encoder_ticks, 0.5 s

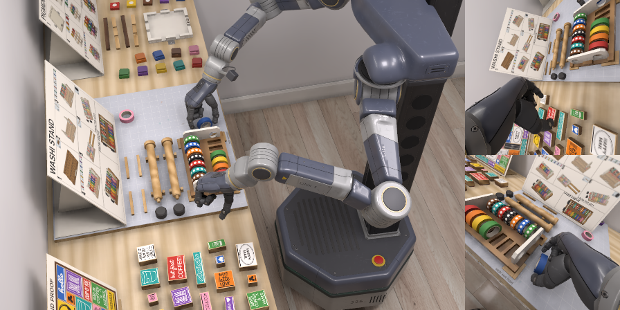R joints 41 56 -87 97 47 -56 43, 504 -30 43, -10 29 -95, 95 32 0, 36, tips 15 12 125, 15 82 126, 6 44 74, -10 40 66, -21 39 59. L joints 77 73 -74 97 75 -65 -33, 521 369 161, 22 26 -94, -75 66 0, 34, tips 15 -13 124, 15 -80 126, 6 -44 74, -10 -40 66, -21 -39 60. Torso joints 544. Base. Camera 567 1299 1476, -7 -64 -77, -99 13 -2
2516,2684,1053,3147,2581,1408,2534,36,15,12,125,15,82,126,6,44,74,-10,40,66,-21,39,59,2925,2876,1202,3148,2904,1303,1671,34,15,-13,124,15,-80,126,6,-44,74,-10,-40,66,-21,-39,60,544,0,0,2048

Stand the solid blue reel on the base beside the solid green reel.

2527,2675,1057,3184,2534,1384,2582,13,15,20,125,15,71,126,6,44,74,-10,40,66,-21,39,60,2925,2876,1202,3148,2904,1303,1671,34,15,-13,124,15,-81,126,6,-43,74,-10,-40,66,-21,-39,60,544,0,0,2048
